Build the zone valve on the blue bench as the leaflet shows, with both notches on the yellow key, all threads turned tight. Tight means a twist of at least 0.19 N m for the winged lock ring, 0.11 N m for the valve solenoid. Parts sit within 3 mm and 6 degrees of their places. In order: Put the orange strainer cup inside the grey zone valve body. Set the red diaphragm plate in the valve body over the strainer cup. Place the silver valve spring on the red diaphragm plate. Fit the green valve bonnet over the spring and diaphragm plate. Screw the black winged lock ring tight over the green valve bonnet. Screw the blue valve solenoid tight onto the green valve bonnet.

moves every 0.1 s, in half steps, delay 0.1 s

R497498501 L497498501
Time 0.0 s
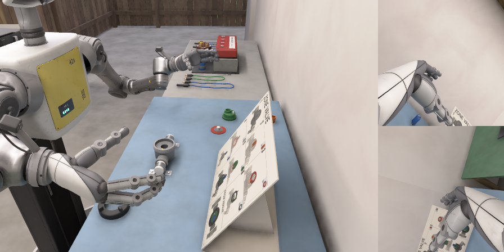C532 R478576349579495561557543430104t509490633i525612635m507613635r489613631e355617319 L512587517545488411415526454104t509510633i525388635m507387635r489387631e405645589

B500495505
B501482518
L498498499 B502466534
B503453546
R498504487 B503449550
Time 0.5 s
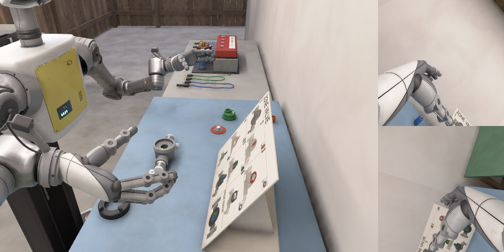C532 R484575348575496566561543434104t509490633i525612635m507613635r489613631e361617312 L508588518550488414418526448104t509510633i525388635m507387635r489387631e398645584

B503452547
B502464536
B501481520
hold
hold
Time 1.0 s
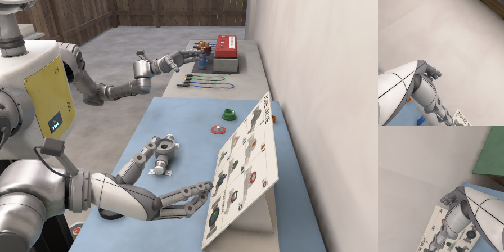C532 R497576343566495575569544442104t509490633i525612635m507613635r489613631e381617292 L498587514561489421426526439104t509510633i525388635m507387635r489387631e379645566

hold
hold
hold
hold
hold
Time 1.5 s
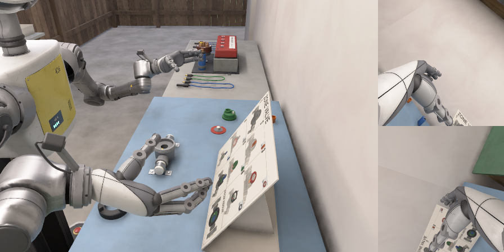C532 R496576344566495575569543442104t509490633i525612635m507613635r489613631e381617292 L498587515560488421425526439104t509510633i525388635m507387635r489387631e379645566

hold
hold
Li498500500m499510500r500504501
Li495500500m498537491r499525499
Li493500500m499558467r499561478
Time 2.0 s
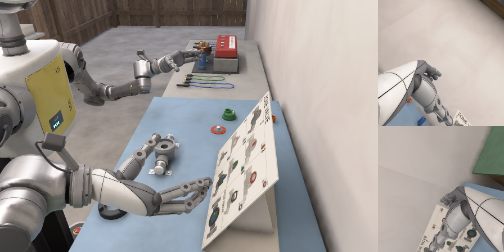C532 R496576344566495575569543442104t509490633i525612635m507613635r489613631e381617292 L498587516560488421425526439103t509510633i524387635m506395635r489390632e379645566

Li494500500m501549451r500562450
Lr502536445
Lr502509465
Lm501502493r501499489
Lm501501495r500500496
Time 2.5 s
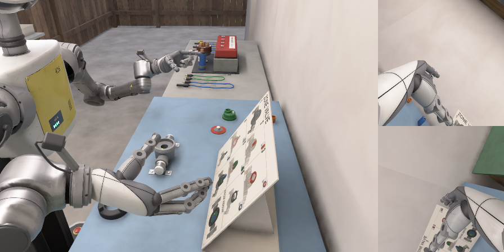C532 R496576344566495575569543442104t509490633i525612635m507613635r489613631e381617292 L498587516560488421425526439074t509510633i517388634m506452585r489457574e379645566

Lm500500496
hold
hold
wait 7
L510504503501500503500t501496501i500507501
L526510507505498507500t501492501i499510501
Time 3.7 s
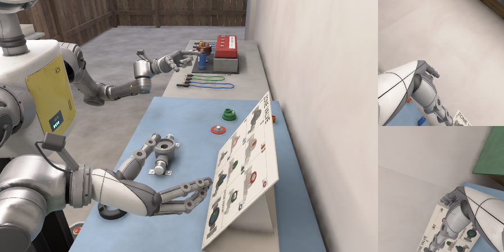C532 R496576344566495575569543442104t509490633i525612635m507613635r489613631e381617292 L498587516560488421425526439074t509510633i517388634m506453580r489457571e379645566

L553526515509496514500t502490501i500512501
L579542522512496520500t502490500i500510500
L597552527516496525500t502491500i500510500
L603556528519496528500t502491500i500510500e577420555
L607558528519496528500t502490500i500511500e583414552
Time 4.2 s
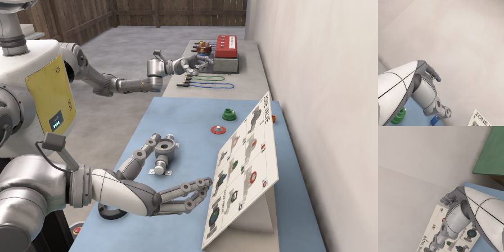C532 R496576344566495575569543442104t509490633i525612635m507613635r489613631e381617292 L514596519563503422424521439051t511496634i516405635m506453580r489457571e390637574

L607556528519496528500t502490500i500511500
L609556529521496529500t502491500i500511500
L609558529521496529500t502491500i500505500
L609558529521496529500t501492500i500504500
L607558528521496529500t499501500i500504500
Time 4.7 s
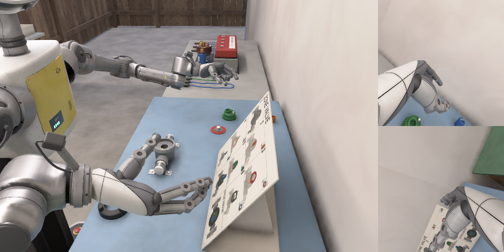C532 R496576344566495575569543442104t509490633i525612635m507613635r489613631e381617292 L545614527560533427421511440027t514480634i517421635m506453580r489457571e413616583

L609558529522498530500t500491498i501515497m500500498r500500498e611412484
L608558526521498529500t500499500i499501500m501500500r501500500e613414472
L603558519520498527500t500496500i500501500r500500501e610434457
L592562506517500523500t500501501i499493501m500500501r500500501e603460444
L569556490512500516500e582488444
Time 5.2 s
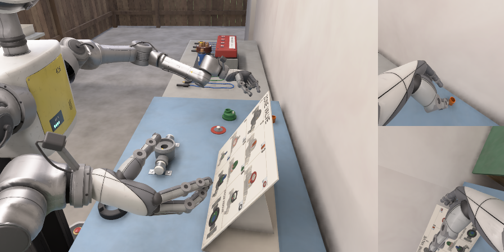C532 R496576344566495575569543442104t509490633i525612635m507613635r489613631e381617292 L573631533549557434419501441019t514475634i517427635m507453580r489457571e440598578

L545546479508498506500e558512452
L525536479505498503500e535522464
L513524484
L505512491
L500504496
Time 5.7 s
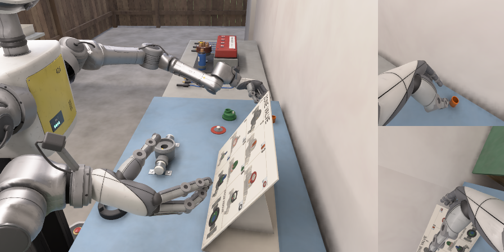C532 R496576344566495575569543442104t509490633i525612635m507613635r489613631e381617292 L582641530546563437419500441021t514476634i516423635m507453580r489457571e453598568

hold
hold
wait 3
L496498500
hold
hold
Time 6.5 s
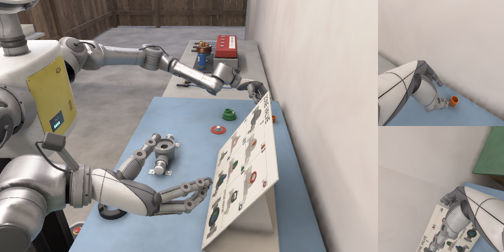C532 R496576344566495575569543442104t509490633i525612635m507613635r489613631e381617292 L582642529546563437419500441021t514476634i516423635m507453580r489457571e453599567

hold
L503504490
L509514480
L515526467
L520534463
L520532463
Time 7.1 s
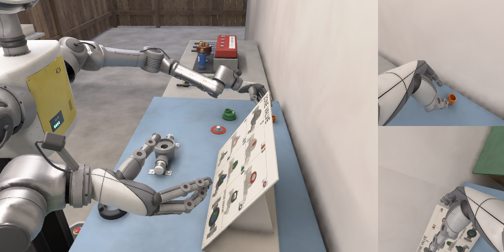C532 R496576344566495575569543442104t509490633i525612635m507613635r489613631e381617292 L584645526546563437419500441021t514476634i516423635m507453580r489457571e455602564

L516526470
L512520477
L509516482
L506508489
hold
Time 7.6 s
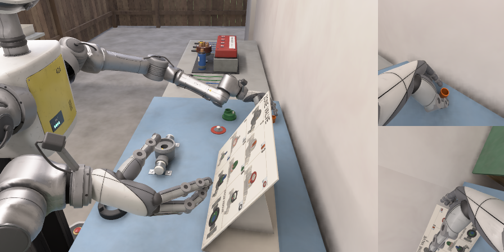C532 R496576344566495575569543442104t509490633i525612635m507613635r489613631e381617292 L589652518546563437419500441021t514476634i516423635m507453580r489457571e459609556

L497498501
Lt501497500i500501500
Lt501493500i500505500
Li500508500
Lt501495500i500505500
Lt501496500i500505500
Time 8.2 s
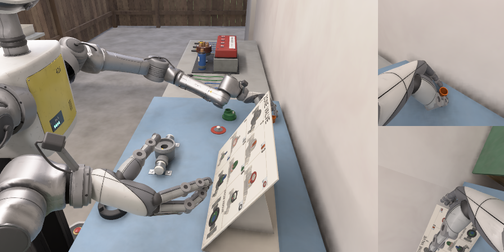C532 R496576344566495575569543442104t509490633i525612635m507613635r489613631e381617292 L589652518546563437419500441014t515470634i516427635m507453580r489457571e460609555

Lt500499499i500502499
Lt501495498i501506498m500500499r500500498
Lt501490497i502510497m500500496r500500497
L497494501t501489497r500500497
L497478501t501490498i501509498m500500497r500500497
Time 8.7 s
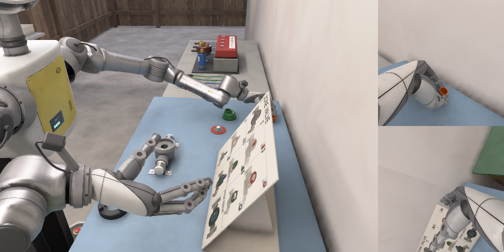C532 R496576344566495575569543442104t509490633i525612635m507613635r489613631e381617292 L589652518546563437419500441009t516467634i517431635m507453577r489457569e460609555

L499460502t501490498m500500497r500500497
L499450502t501490498i501510498m500500497r500500497
L497454501t501491497i501510497m500500497r500499497
L497470501t501491497m500500497r500499497
hold
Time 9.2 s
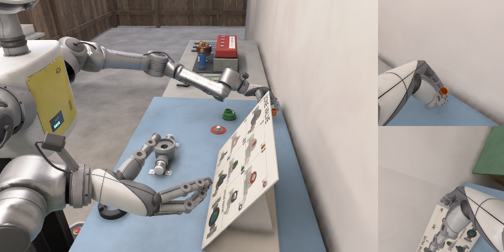C532 R496576344566495575569543442104t509490633i525612635m507613635r489613631e381617292 L589643518546563438420500441009t516467634i517431635m507453573r489456564e460604558

Lt501490498m500500497r500499497
hold
L496496500t501490498m500499497r500499498
L490484497500502500500t501489497i501509498r500498499e502484505
L480472491e494478515
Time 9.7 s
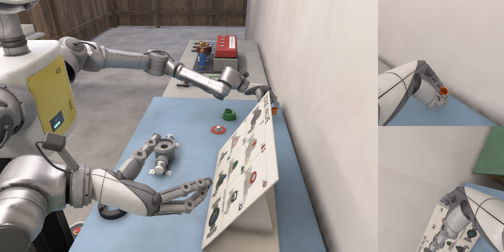C532 R496576344566495575569543442104t509490633i525612635m507613635r489613631e381617292 L589642517546563437419500441009t516467634i517432635m507452568r489454561e460603558

L450472471500506500500
L417482448500512500500t501490497
L396490435499516502500t501491497
L388490430499518502500e454498543
L386494430499522502500t501491498e456494540
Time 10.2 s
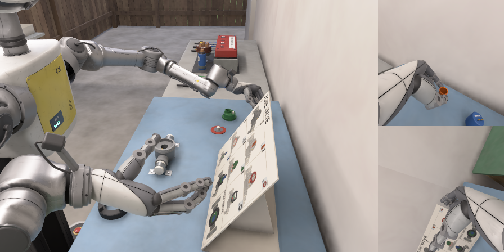C532 R496576344566495575569543442104t509490633i525612635m507613635r489613631e381617292 L571637506541563434415500447009t516467633i516431635m507452568r489453560e452602567

L384496433498528499500e455494537
L385500436496534500500e453490536
L382504441494542499500e457484534
L382508446489550499500t501491497e460476533
L381512447488554498500t501491497e468462530
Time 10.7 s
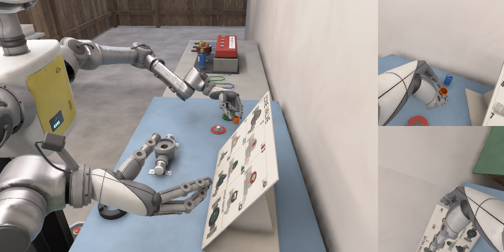C532 R496576344566495575569543442104t509490633i525612635m507613635r489613631e381617292 L545637491525562426405500468009t516467634i516431635m507452568r489453560e440600577

L381508447488554501500t501491498e481450524
L381502447492552502500t500491498
L383492444496544500500t500491498
L382486441500538500500t500490497
L382478437504530500500t500490497
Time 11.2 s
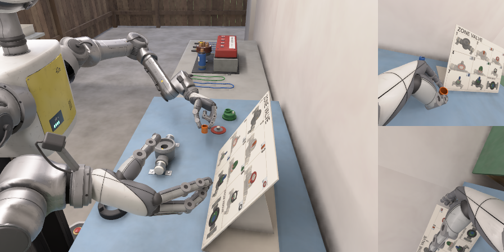C532 R496576344566495575569543442104t509490633i525612635m507613635r489613631e381617292 L513638476491556418401500511009t516467634i516431635m507452568r489453560e433590583

L385470436507524499500t500490498
L391468437510518499500t500491498i502510497
L401470443510516499500t500491498e511488497
L418484454507512499500t500491497e513500493
L439502465504510500500t500490497e514510491
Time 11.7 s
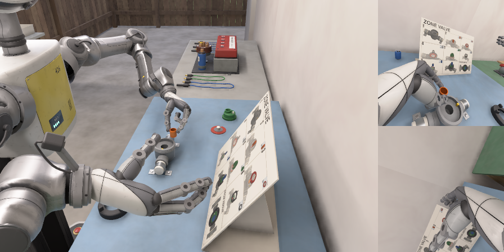C532 R496576344566495575569543442104t509490633i525612635m507613635r489613631e381617292 L485632461477562425404500529009t516467634i517432635m507452568r489453560e433586584

L465520481t500490497e508520493
L486528492t500490497
L496526500t501490497
L499516502t501490497
L499508502t501490497
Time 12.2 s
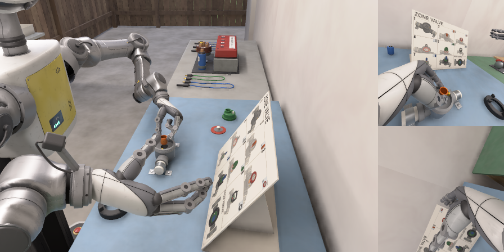C532 R496576344566495575569543442104t509490633i525612635m507613635r489613631e381617292 L477637456474563427406499533009t516467634i517432635m507452568r489453560e434591582

Lt501490498
L497500501t501490498
Lt501490498
hold
hold
L497500501501500498500
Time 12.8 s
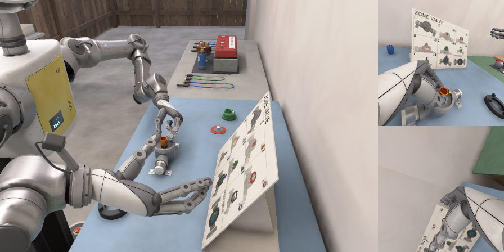C532 R496576344566495575569543442104t509490633i525612635m507613635r489613631e381617292 L477637456473563427406499533009t516467634i517432635m507452568r489453560e434592582

L498502499
L498508499
L497512501
L497514501
L497514501
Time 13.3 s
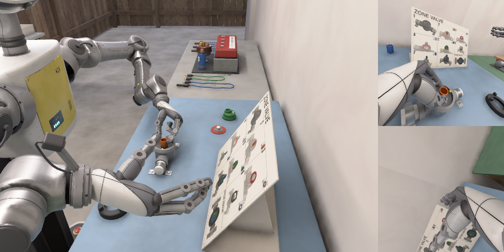C532 R496576344566495575569543442104t509490633i525612635m507613635r489613631e381617292 L476639456474564428406499533009t516467634i517432635m507452568r489453560e434594582

L499512502
L499508502
L497504501
hold
hold
